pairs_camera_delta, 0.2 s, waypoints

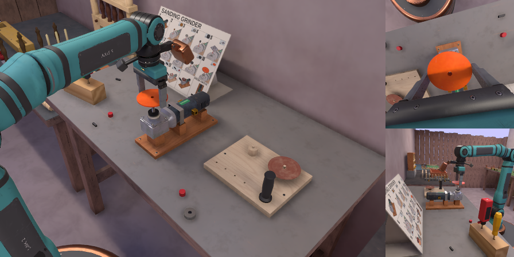R -129 -102 1088, 0 78 63, -68 -46 57, 98. Base. Camera 810, 0 -78 -63

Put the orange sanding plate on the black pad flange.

position x=-1 y=+0 z=+0 rotation rx=+0.1 ry=-0.1 rz=+0.0 grip=-4 | base forward=-1 left=+0 turn_left=+0.0
